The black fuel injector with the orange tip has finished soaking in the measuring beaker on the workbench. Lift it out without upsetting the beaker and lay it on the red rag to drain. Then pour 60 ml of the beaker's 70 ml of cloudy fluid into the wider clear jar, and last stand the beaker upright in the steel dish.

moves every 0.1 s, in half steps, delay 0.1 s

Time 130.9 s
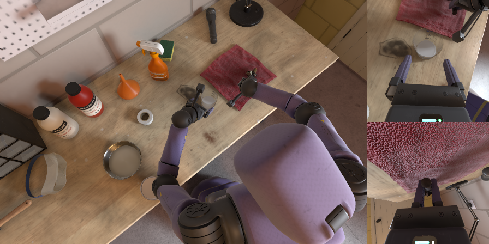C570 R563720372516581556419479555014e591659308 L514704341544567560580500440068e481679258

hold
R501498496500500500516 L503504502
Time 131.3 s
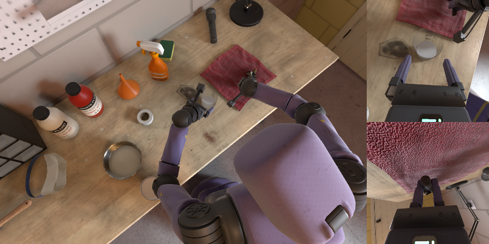C570 R563720372516582556419479555025e591659308 L515705342544567560580500440068e481679258

R501496496 L515524520
R499488492 L515522520
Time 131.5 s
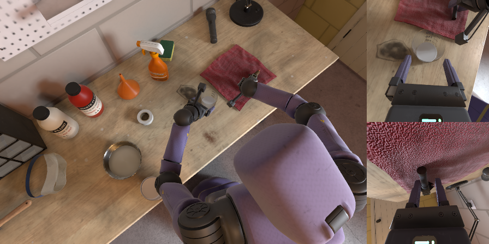C570 R563720372516582556419479555030e591659308 L516708344544567559580500440068e483679260

R498478486 L513520515
R496462479 L513518513
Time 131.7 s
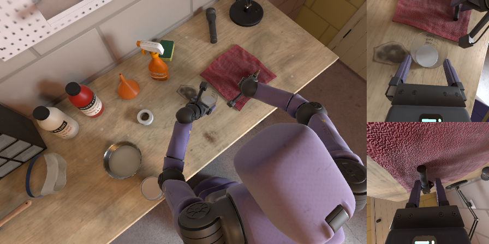C570 R563719371516582556419479555030e592659308 L518710347544567559580500440068e486679262

R494446472500500500538 L513516513
R492434468 L511514511
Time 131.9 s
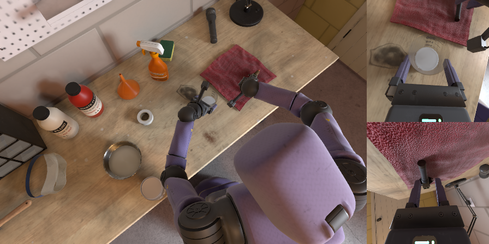C570 R562714369516581556419479555030e595658308 L519713349544567560580500440068e488678264

R492426471e519480505 L508510509
R493428474 L503504502
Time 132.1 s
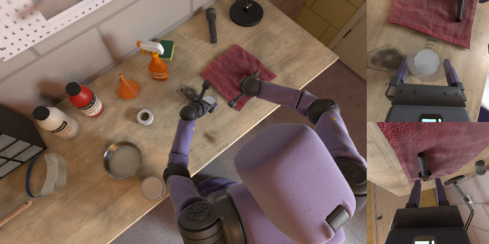C570 R561707366516581556419479555030e598655309 L521714350544567560580500440068e489678266

R493436479 L501500498
R495452483
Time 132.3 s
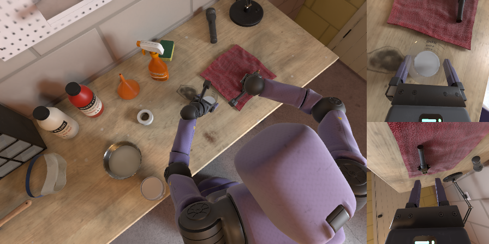C570 R561699364516581556419478555030e601653309 L521715351544567560580500440068e490677267

R497470490
R499486494
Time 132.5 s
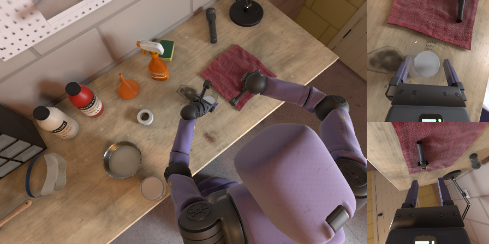C570 R560695362516582556419479555048e602651309 L521715351544567560580500440068e490677267

R500494497
hold
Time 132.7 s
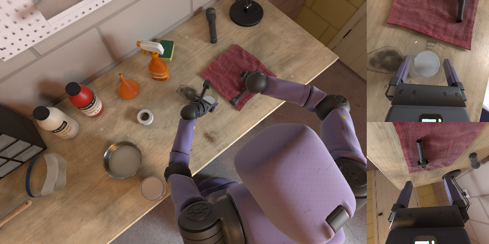C570 R560694362516582556419479555068e602650310 L521715351544567560580500440068e490677267

L499498494500500500497
hold
